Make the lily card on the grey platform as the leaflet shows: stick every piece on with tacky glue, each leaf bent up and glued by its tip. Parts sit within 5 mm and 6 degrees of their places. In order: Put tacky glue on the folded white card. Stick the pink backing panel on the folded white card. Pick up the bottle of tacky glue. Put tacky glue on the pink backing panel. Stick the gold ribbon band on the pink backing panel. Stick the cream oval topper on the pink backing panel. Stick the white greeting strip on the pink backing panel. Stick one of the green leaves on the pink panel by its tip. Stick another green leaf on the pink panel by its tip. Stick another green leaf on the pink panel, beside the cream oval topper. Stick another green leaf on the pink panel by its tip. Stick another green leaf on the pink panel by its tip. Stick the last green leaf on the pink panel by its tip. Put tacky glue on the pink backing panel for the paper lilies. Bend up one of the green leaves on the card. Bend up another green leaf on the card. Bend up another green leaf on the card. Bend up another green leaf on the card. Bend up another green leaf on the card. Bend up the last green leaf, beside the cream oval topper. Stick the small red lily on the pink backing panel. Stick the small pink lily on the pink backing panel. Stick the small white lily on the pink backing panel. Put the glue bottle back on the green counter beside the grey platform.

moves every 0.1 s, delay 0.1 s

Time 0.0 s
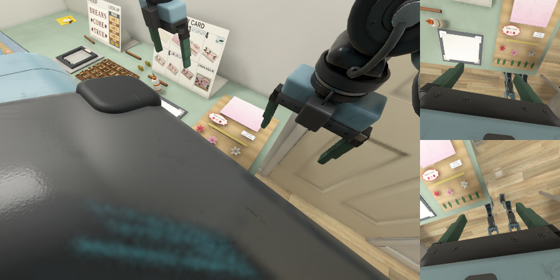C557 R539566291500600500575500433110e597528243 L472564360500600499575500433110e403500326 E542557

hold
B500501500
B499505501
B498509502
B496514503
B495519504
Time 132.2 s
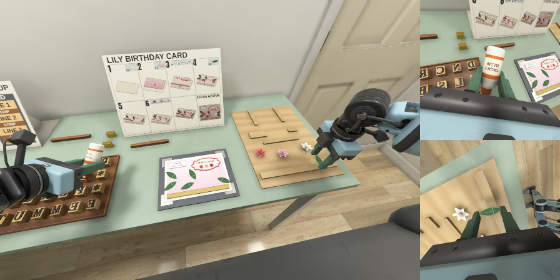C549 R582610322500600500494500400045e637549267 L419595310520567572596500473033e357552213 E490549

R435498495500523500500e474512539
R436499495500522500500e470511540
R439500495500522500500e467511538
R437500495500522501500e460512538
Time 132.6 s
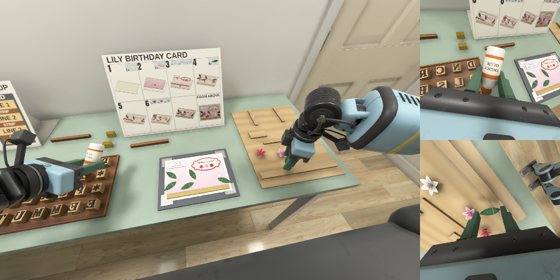C549 R555610320500600500461500408045e623554284 L419595310520567572596500473033e357552213 E490549

R435501495500523501500e454512538
R437503495500522500500e452512534
R441504495500521500500e451511529
R443507495500521500500
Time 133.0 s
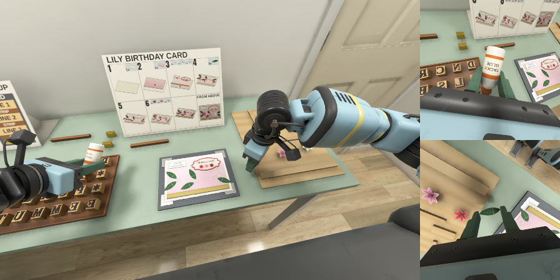C549 R527611317500600500433500426045e602559299 L419595310520567572596500473033e357552213 E490549

R448511496500519500500
R461510497501514501500
R476507498501509501500
R490503499
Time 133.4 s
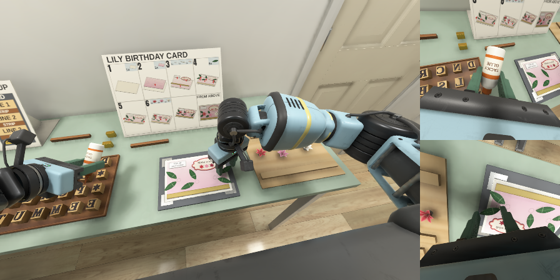C549 R509615316500600500418500442045e586563305 L419595310520567572596500473033e357552213 E490549

R498501500500501500500
R500500500
hold
hold
R500503500
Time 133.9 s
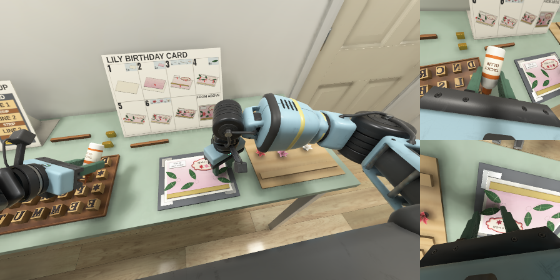C549 R509615316500600500418500443045e585563305 L419595310520567572596500473033e357552213 E490549

R500507500
R500509500
R500507500
R500504500
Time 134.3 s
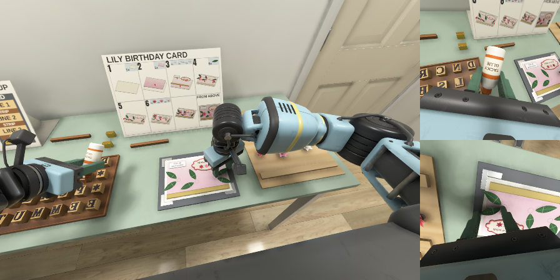C549 R509618316500600500418500443045e585565305 L419595310520567572596500473033e357552213 E490549

hold
hold
hold
R500500500500501500506
hold
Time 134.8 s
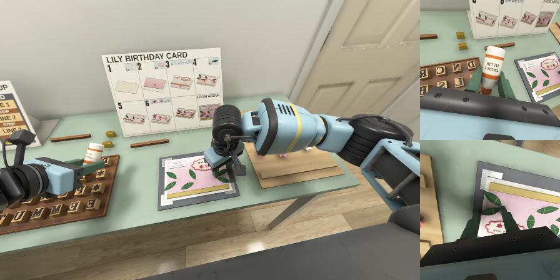C549 R508618316500600500418500443046e585565305 L419595310520567572596500473033e357552213 E490549

R500500500500500500500
hold
hold
hold
R501494500 L508501501500501500500
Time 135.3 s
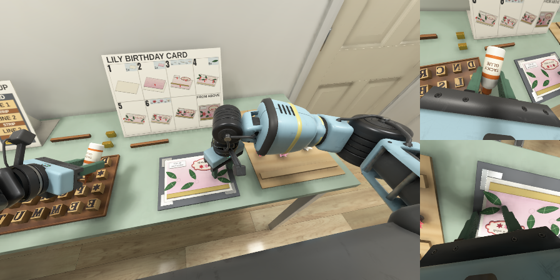C549 R508618316500600500418500443051e585565305 L419595310520567572596500473033e357552213 E490549

R504488500 L519502502499503500500e503502517
R515480501500499500500 L535503504499506500500e506510528
R528475503500498500500 L548504506499508501500e511517540
R546475505500497500500 L554506506499508501500e515519546
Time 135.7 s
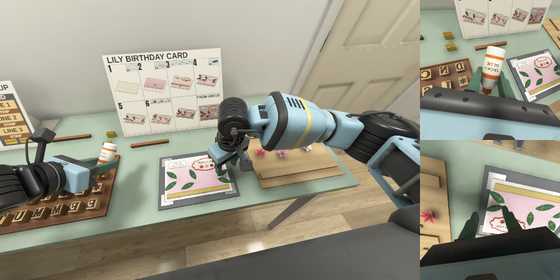C549 R515611317500600501418500442051e592561304 L433597312525568569594500466033e360557225 E490549

R559478506499496500500 L554505506499508500500
R563486505499495500500 L555505506499509500500
R559494505500496500500 L556505506499509500500
R548499504500497500500 L556505506500509500500e530514544
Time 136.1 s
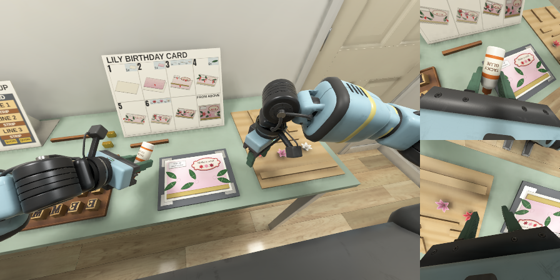C549 R541604319499600500422500437051e614556292 L458599315534569564589500454033e370565246 E490549

R533500503500498500500 L553505507500509500500
R517500501 L552505506500509500500
L552505506500508499500
L554505506501508499500e538509531
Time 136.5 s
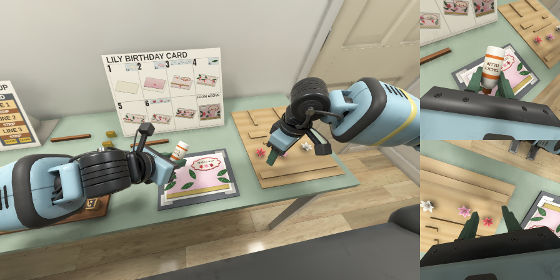C549 R550604320499600501424500436051e621554287 L482602318542569559582499442033e385570262 E490549

L556505506501509499500e540506529
L555504506501509499500e541506526
L551506506501508499500e539506521
L541511505501507499500
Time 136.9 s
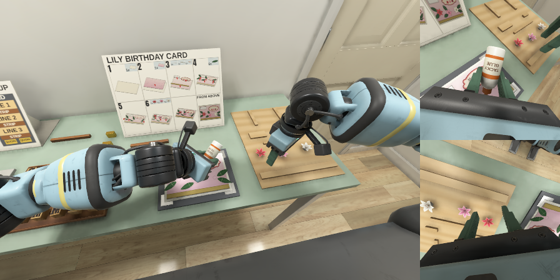C549 R550604320499600500423500436051e621554287 L506604320550568554574499432033e403573274 E490549

L529514503501505499500
L514515502
L504512501501501500500
L500507500
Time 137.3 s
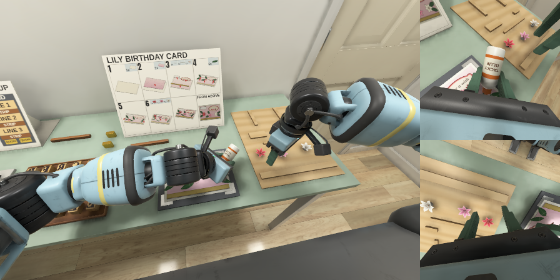C549 R550604320499600500423500436051e621554287 L514610321553567552570500429033e409577275 E490549

hold
hold
hold
L500502500
L500505501
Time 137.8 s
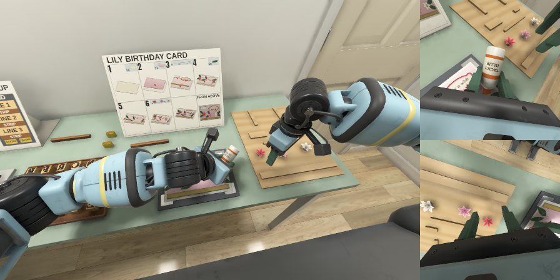C549 R550604320499600500423500436051e621554287 L514611321553567552570500429033e409578275 E490549

L501508501
L501510501
L501508501
L500505501
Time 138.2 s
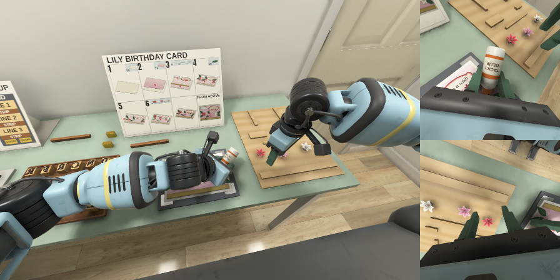C549 R550604320499600500423500436051e621554287 L514615322553567552570500429033e410580274 E490549

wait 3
L500501500
hold
L500502500
hold
hold
L499497499
L495492498
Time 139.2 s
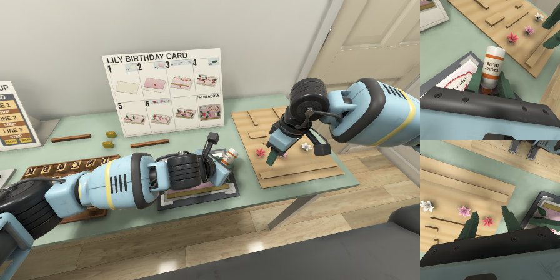C549 R550604320499600500423500436051e621554287 L514616322553567552570500429033e410580274 E490549

L484492497
R500500500 L473497494e474493491
L469499493
L471500493
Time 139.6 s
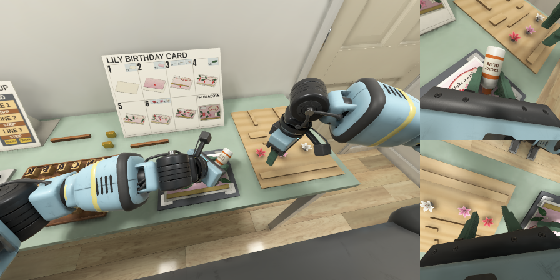C549 R550604320499600500423500436051e621554287 L506613320553567552570500429033e400577270 E490549

L482505495
L494508498
L500506500
L500501501
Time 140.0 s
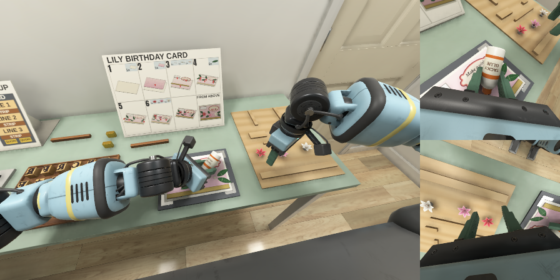C549 R550604320499600501423500436051e621554287 L499615318553567552570500429033e396578267 E490549

L499496500
L496492500
L484494502
L473498503
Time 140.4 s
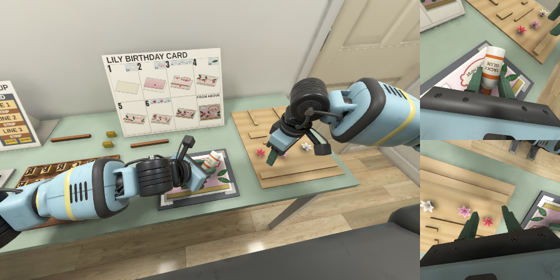C549 R550604320499600500423500436051e621554287 L498613318553567552570500429033e393576266 E490549

L468499503e475488486
L470500503e477487486
L482504502
L495507501
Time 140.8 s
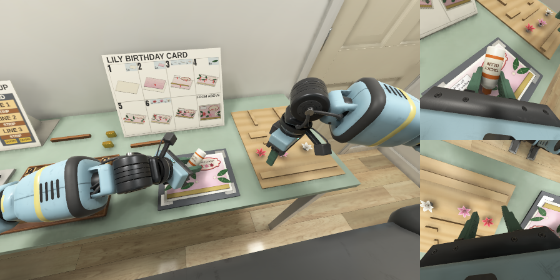C549 R550604320499600501423500436051e621554287 L485614320553567552570500429033e384572261 E490549

L500506500
hold
L500500500
hold
hold
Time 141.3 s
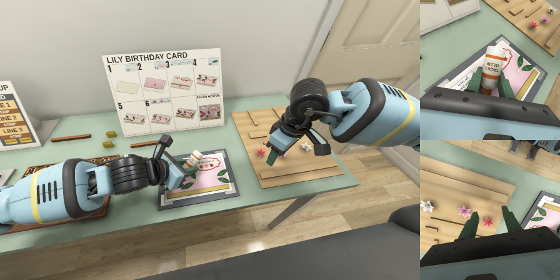C549 R550604320499600500423500436051e621554287 L485616320553567552570500429033e384573260 E490549

R499496500 L500495500
R497492500500499500500 L498490499500499500500
R485491501500498500500 L490484498499497500500
R471493501500497500500e477498520 L479482497499495500500
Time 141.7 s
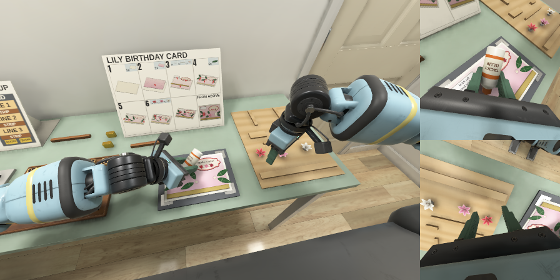C549 R547602320499600500424500435051e618554289 L483612320552567553572500430033e383571260 E490549

R453498502500495500500e462500529 L465483495499493501500
R440505503500494500500 L454487493499490501500
R434508503500493500500 L449488493499488500500
R435509502500493500500 L449489493499488500500e473484465
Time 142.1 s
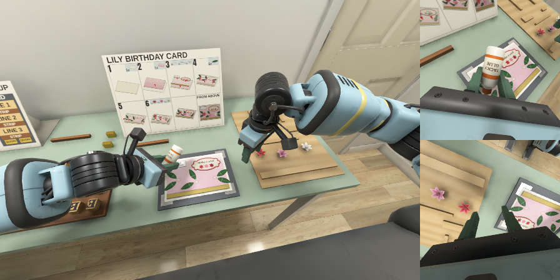C549 R523603321500600500430500428051e598556302 L464605317543568559581500441033e372565248 E490549

R437508502500494500500 L451490492499489501500e476482466
R438508502501494500500 L452490493500489501500e479484465
R437509502501493500500 L450489493501488500500e481485461
R435509503501493500500 L449489492501488499500e483482459
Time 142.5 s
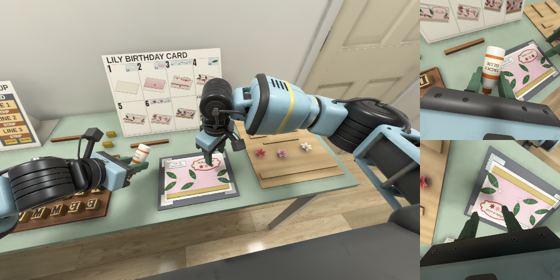C549 R495606322500600500438500422051e571558309 L442600314532569566590500457033e362558232 E490549

R434509504504493499500 L449490492501489499500e487484459
R437509505507493498500 L453490493501489499500e489485461
R447511504508494497500 L464492494501491500500
R461514504508496498500 L477494497501495500500
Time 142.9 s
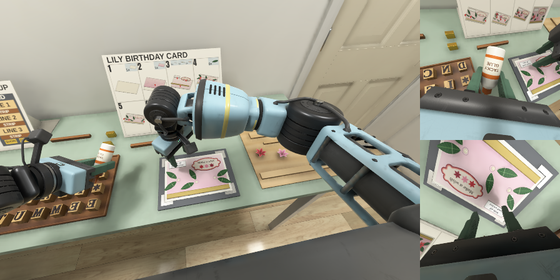C549 R469611323504600508446508416051e543557307 L422596311521567571596500471033e357551216 E490549

R479513504506497499500 L489497499501498500500
R492511502
hold
R500502501
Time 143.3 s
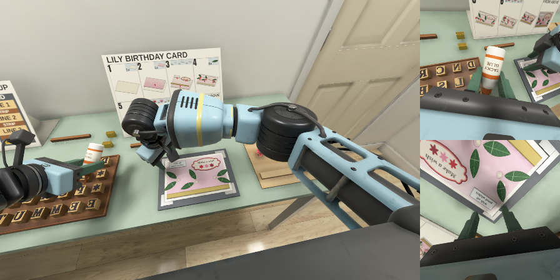C549 R462615324505599513449513415051e536558305 L419595310520567572596500473033e356550213 E490549

hold
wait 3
R500503500
R500506500
R500507499
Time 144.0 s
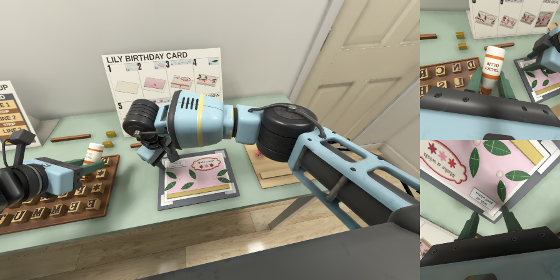C549 R462616324504599513449513415051e537559305 L419595310520567572596500473033e356550213 E490549

R500506499
hold
hold
hold
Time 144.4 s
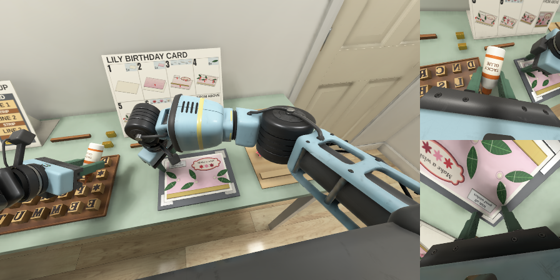C549 R462618324504599513449513415051e536560305 L419595310520567572596500473033e356550213 E490549

R500501500
hold
R500501500
hold
hold
R501501499
R503500498
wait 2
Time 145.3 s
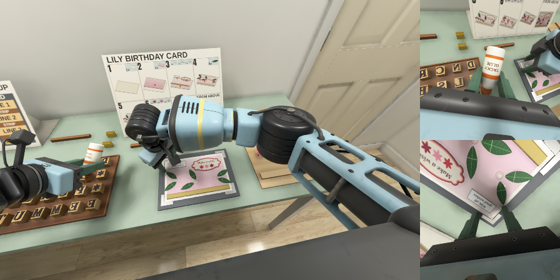C549 R463618323504599513449513415051e537560305 L419595310520567572596500473033e357550213 E490549

hold
R501501500
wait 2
R502501500
hold
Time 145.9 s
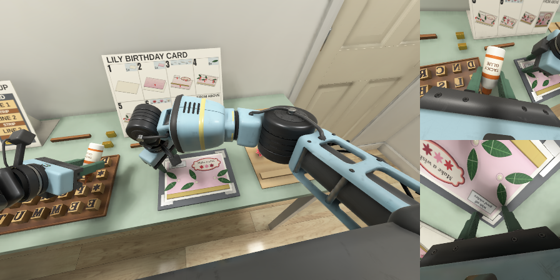C549 R463618323504599513448513415051e538560305 L419595310520567572596500473033e357550213 E490549

hold
R502501499
R502500499
hold
hold
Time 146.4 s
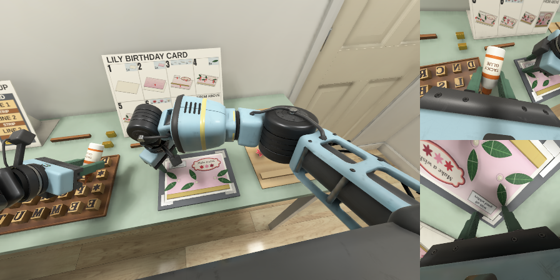C549 R463618323504599513448513416051e538560305 L419595310520567572596500473033e357550213 E490549

hold
R501500500
R501499500
R501497500
R501495499
R501495499
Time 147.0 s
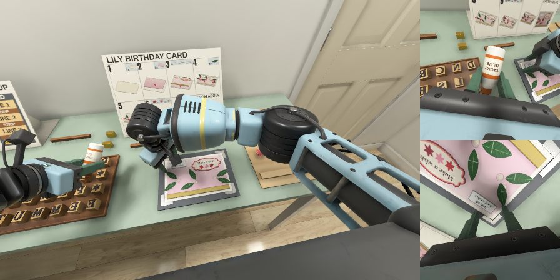C549 R463617323504599513448513415051e538559305 L419595310520567572596500473033e357550213 E490549

R499497501
R497500502
R497502502
R499503500
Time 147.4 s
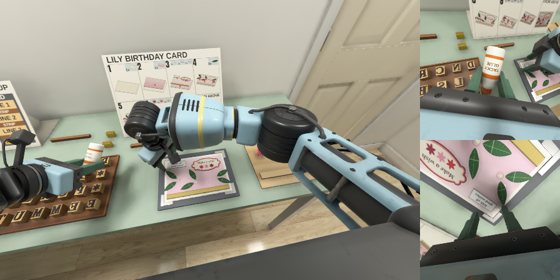C549 R463617324504599513448513415051e537559305 L419595310520567572596500473033e356550213 E490549

R502502498
R504500498
R504497498
R503494498
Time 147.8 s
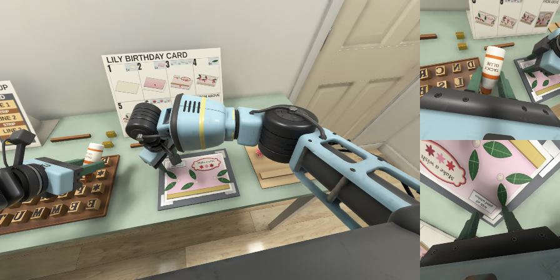C549 R464617323504599513448513415051e538559305 L419595310520567572596500473033e356550213 E490549

R503493498
R504493498
R504494497
R505495497
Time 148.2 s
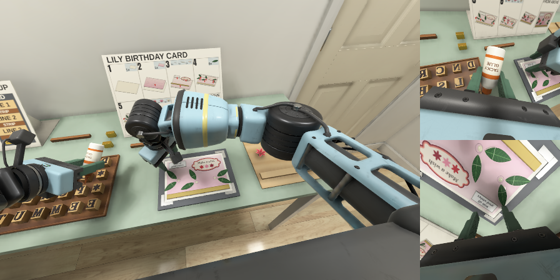C549 R465613322504599513448513415051e540558306 L419595310520567572596500473033e356550213 E490549

R507495496
R510496494
R511498493
R511499494
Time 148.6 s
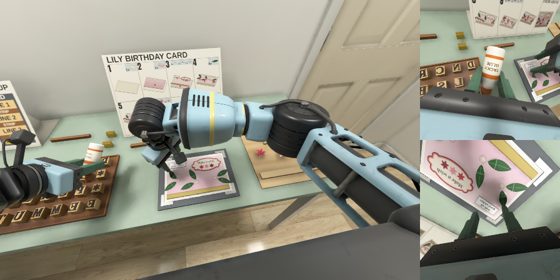C549 R469612320504599513449513415051e544557307 L419595310520567572596500473033e356550213 E490549

R507499496
hold
hold
hold
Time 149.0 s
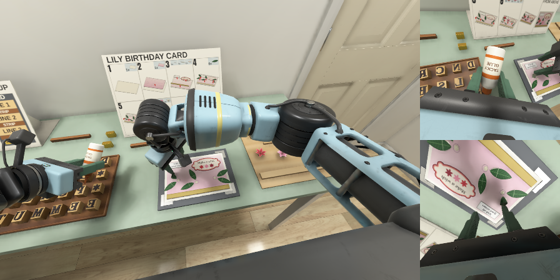C549 R470612319504599513449513415051e546558308 L419595310520567572596500473033e356550213 E490549

hold
R500496500
R500492499499498500500
R501492494496492501500
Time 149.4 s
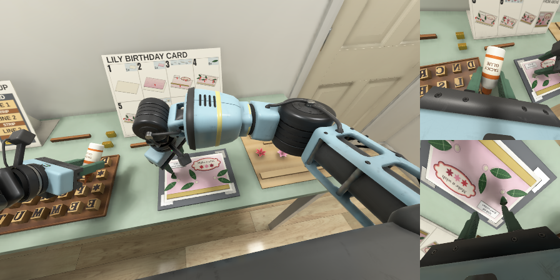C549 R470610319504599512450513415051e546557308 L419595310520567572596500473033e356550213 E490549

R502494488493484502500
R503499483493476502500
R503506480494471502500
R503512482497472501500
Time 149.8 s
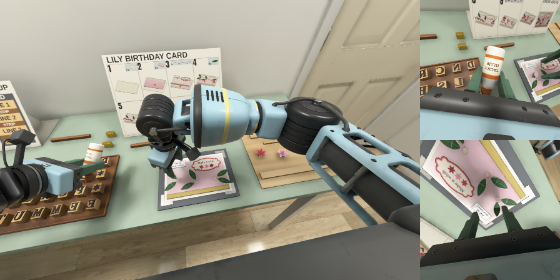C549 R472610312499600503481503402051e550558308 L419595310520567572596500473033e356550213 E490549

R503514486500477501500
R502513492500487501500
R501511497500495500500
R500506499
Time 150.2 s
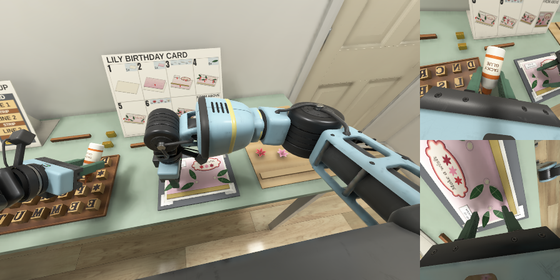C549 R472615308497600503503503400051e551560308 L419595310520567572596500473033e356550213 E490549

hold
hold
hold
hold
